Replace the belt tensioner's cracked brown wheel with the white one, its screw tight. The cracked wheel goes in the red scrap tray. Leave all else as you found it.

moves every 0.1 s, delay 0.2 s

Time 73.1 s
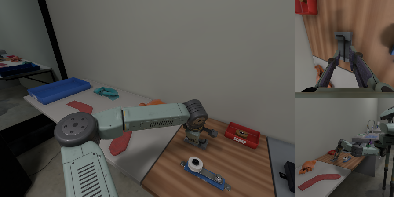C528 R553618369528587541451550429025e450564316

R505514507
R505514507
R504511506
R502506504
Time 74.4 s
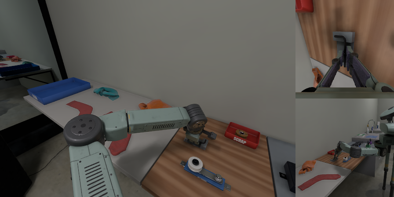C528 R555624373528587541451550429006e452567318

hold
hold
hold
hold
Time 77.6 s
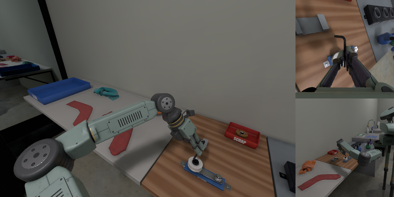C528 R545606341563576487548448429005e430577302

R496496487487488493500
R496496487487488494500
R496496488487488494500
R496496488487489494500
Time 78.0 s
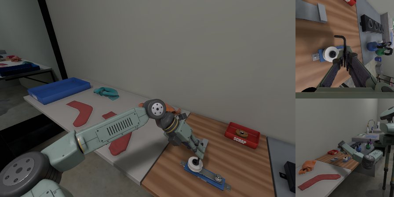C528 R543604336573567486553431451005e424581294

R496496488487489494500
R496496488487488494500
R496497488487488494500
R497501490489490495500
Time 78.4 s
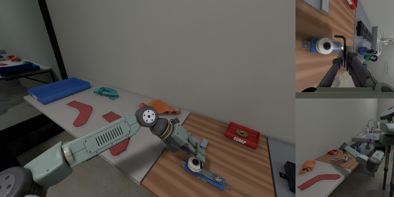C528 R542603330581557487553419475005e418584285

R498507493493493496500
R499512497496497498500
R499512499
R500509500
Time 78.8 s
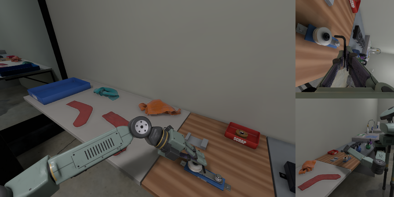C528 R540604327586550491549413494005e415588279

R500504500
hold
hold
R500502500
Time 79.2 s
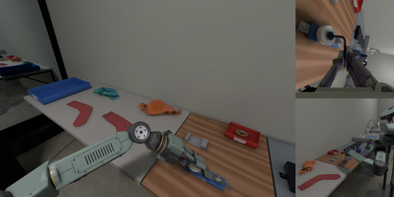C528 R540607326586550491549413495005e415589279

R500505500500499500500
R500505500
R500503500
hold
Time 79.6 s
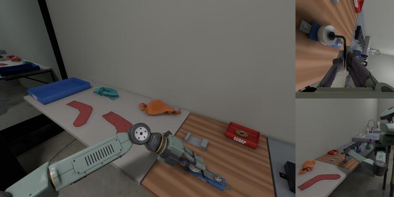C528 R540609326586550491549413495005e415589279

R500501501
hold
R499501501
R498501500
R499501499
hold
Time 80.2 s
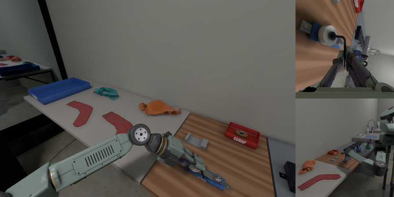C528 R540609326586549491549413495005e415590278

R500500499
R501501499500500501500
R502501500
hold
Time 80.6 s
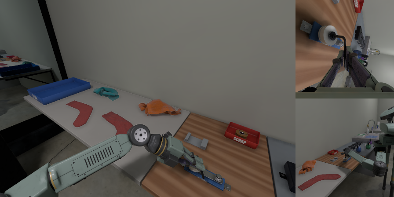C528 R540609326586550492549413495005e415590278

R500501501
R499501501499503500500
R497502501499506500500
R496502501500508500500
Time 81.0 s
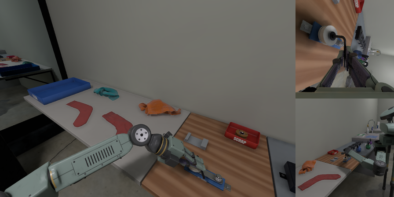C528 R540609326586550491550413494005e415590279

R497503501500508500500
R497502501500507500500
R497502501500507500500
hold
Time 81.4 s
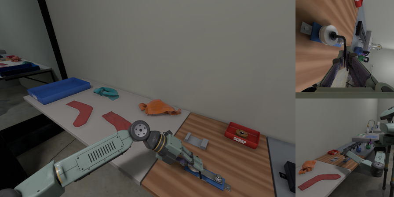C528 R539610327585550481548413489005e417594283

R499501500500501501500
R500501500
hold
hold
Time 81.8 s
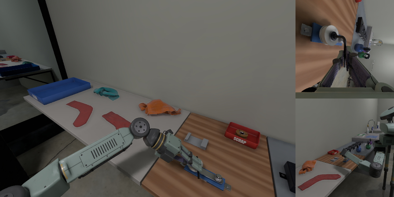C528 R538610327584550477548413486005e418594284

hold
R500500500499500501510
hold
R500500500500500500500
hold
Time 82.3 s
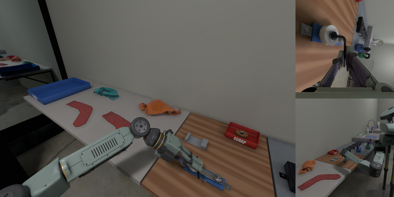C528 R538610327583550476548414486012e418594285

R499499500
R494496502
R489492503500500502484
R495490501502501506500
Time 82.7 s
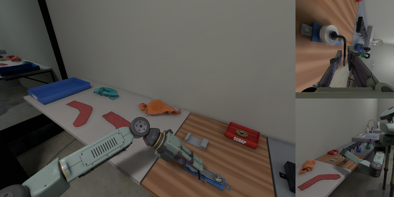C528 R538610327583550477548413486016e418594284

R504490498504501511500
R510490496505502515500
R512490495505502516500
R513492495505502516500
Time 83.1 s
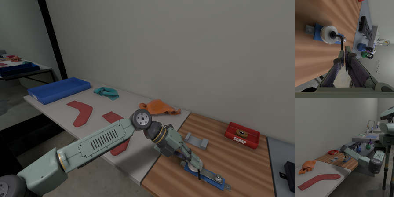C528 R538605327574563478560422481000e420580288

R513494496505502516500
R513497498506502516500
R513501500506502516500
R511504500505502516500e528473519
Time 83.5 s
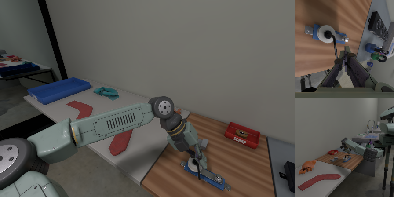C528 R543603325556581482576441473000e429560295

R509509500505502515500e526487521
R505517500505502515500e523495521
R501524500505502514500e520499519
R499522500504502511500e515502515
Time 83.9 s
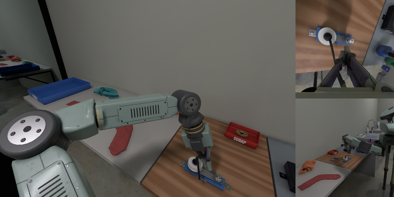C528 R547605325537592487586460467000e438552301

R499515501503501508500e511502511
R500508500e507502506
hold
R500500500
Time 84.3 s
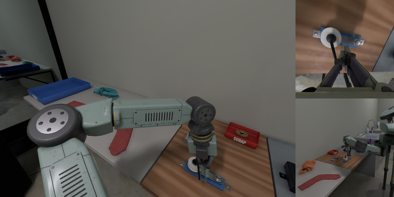C528 R547614325523597491590476464000e446553308

hold
R498500500500500501500
R492500499501500503500e498504500
R484499500502500505500e494509499
R474498506503500506500e489507494
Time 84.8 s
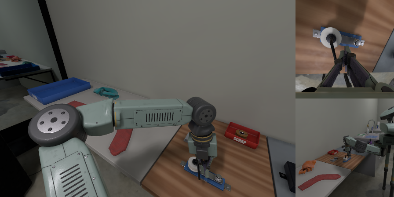C528 R546614325521597491590477464000e445553308

R468497515503500506500e487500489
R473498530502500505500
R484499542501499505500
R503500546501499505500e522512524
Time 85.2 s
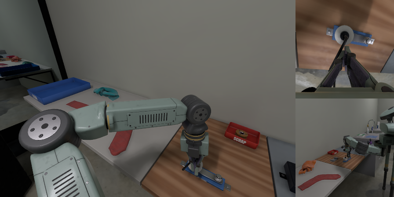C528 R535613330514599495592486463000e441555305

R523500541502499505500e535514533
R539502524502499504500
R548501505502500503500
R545500482503500503500
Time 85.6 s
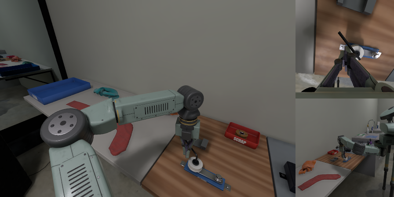C528 R539613348507600496593492465000e454558316

R534500464502499503500e524498511
R512500453502499502500e505505504
R490501454501499502500e487502495
R469501466501499502500e471498485
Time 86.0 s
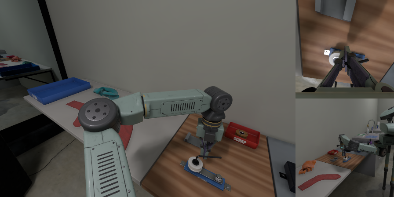C528 R555613338502600499594498465000e465557321

R456500482500500502500e461500479
R452501504500500502500e461505478
R460501524500499502500e473507484
R476501540500499503500
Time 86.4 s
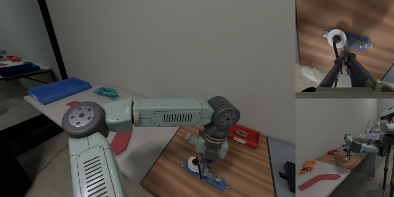C528 R541614327499600501594501465000e450557314

R496501548500499503500
R519501542501500503500
R536501530501500502500
R546500509502499502500
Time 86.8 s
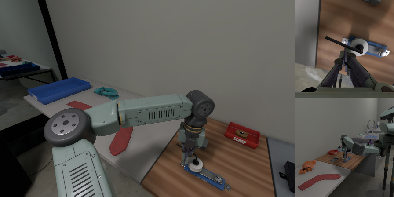C528 R534614344496600501594505467000e454559316

R548500488502499502500
R534500468
R517500455501500501500
R494500453501499502500e492495495
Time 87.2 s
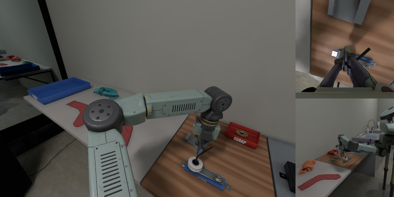C528 R553614345492600502594508468000e470556323

R473501461e475496488
R458501480500499501500e461499482
R452500498500499502500
R458501520
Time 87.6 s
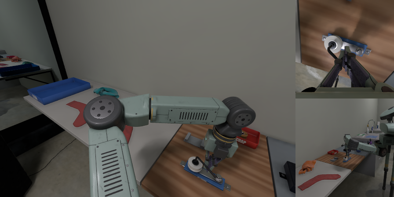C528 R547615327490599504594511468000e461553318

R471501538500499502500
R492501547
R513500546500500502500
R534501533501500502500
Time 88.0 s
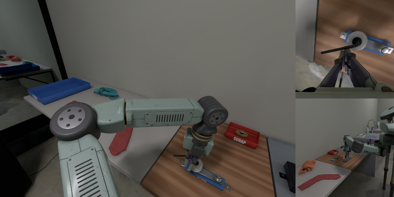C528 R532615338488599504594513470000e453556315

R546501515501499502500
R547500492501499502500
R540500472
R525500459502500501500e518496504
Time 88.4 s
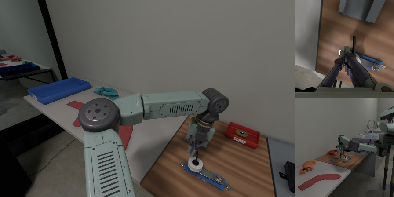C528 R547615348485599504594516471000e471555323

R510500454e507496500
R495500459500499501500e495494496
R485500467
R481499478
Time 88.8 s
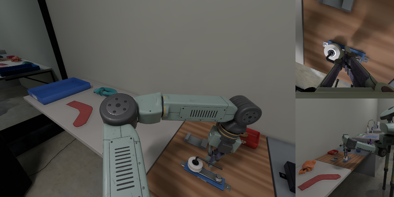C528 R556615331483598506594518471000e475553323

R483498487500500500500
R487497493
R490496496
R492496498499500501500
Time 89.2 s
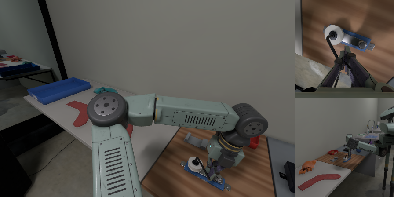C528 R548615322483598506594519472000e468551320

R494496499
R496496500
R497497500
hold
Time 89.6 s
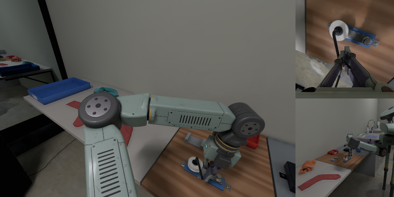C528 R545613322482598505594519472000e466550319

hold
hold
R507500499499500495500
R513499498498500491500
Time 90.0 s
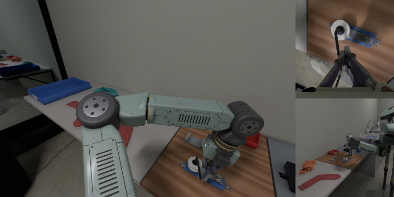C528 R545612322482598505594519472000e465550319

R509497499497500491500
R502494500497500491500
R499489500497500488500
R498486500496500485500
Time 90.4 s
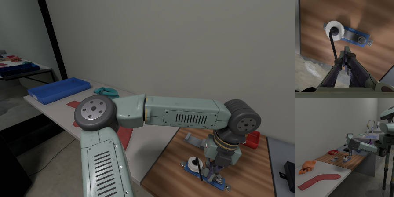C528 R548611321493600502596507472000e461554318

R498484500495500483500
R497484500494500483500
R494489502495499483500
R491496505496497483500
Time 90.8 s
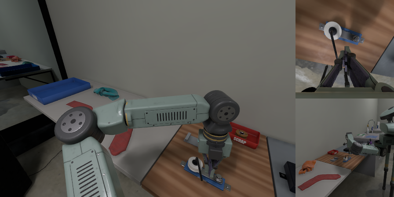C528 R547605321516599496595483472000e448564314

R489499506496496483500
R488500507496496483500
R487501507496496483500
R487501507496496483500
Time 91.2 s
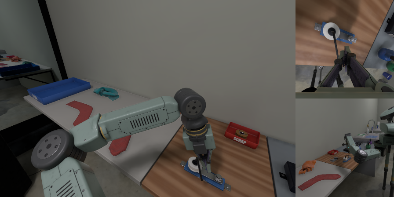C528 R543603323541591491588458478000e434580306

R488500507496496483500e482548476
R488501507496496482521
R490505505496497483500
R494509502497499483500
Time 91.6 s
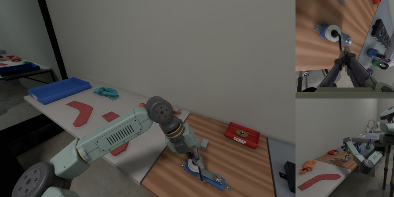C528 R538603326564576489575435486000e426600295

R497510501498500484500
R497510501498500486500
R498507500498500490500
R499505500499500494500
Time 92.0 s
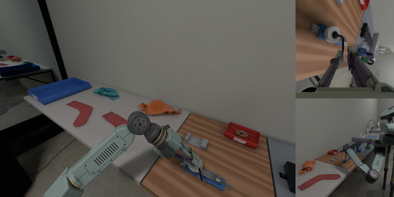C528 R535607327581557487556418491021e425620285

R500502500500500497500
hold
hold
R506504499499500501497
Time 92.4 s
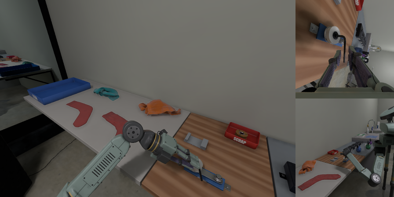C528 R535609327586550487549413492021e426625282

R512507498
R512507498500500500500
R509505499
R505503500
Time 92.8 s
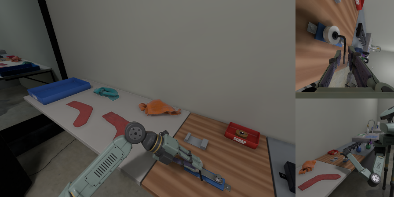C528 R538611327585550486550414492018e427626283

R503502500
hold
hold
R500500499500500500482
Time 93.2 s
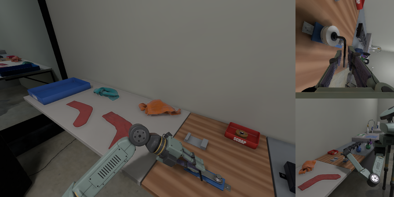C528 R540612327586550486549413492018e428626284

hold
R500500500
hold
hold
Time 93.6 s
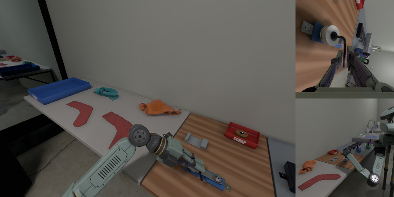C528 R540612327586550487549413492006e428626284

hold
hold
hold
hold
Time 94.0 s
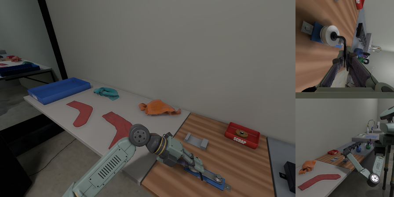C528 R540612327586550486549413492005e428626284

hold
R498500501500506500500
R495500502500513500500
R494501503500517500500
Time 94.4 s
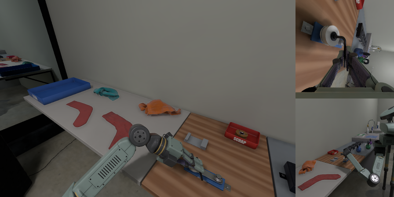C528 R540612327585550484549413490005e429626285

R493501504500518501500
R492501505500518501500
R492501506500518501500
R491501507501518501500
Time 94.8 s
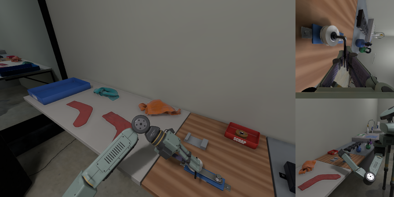C528 R537612328578549461544413478005e433623295

R491501509501518501500
R491500510501519501500
R491501511501518501500e516480525
R492501512501515501500e510474520
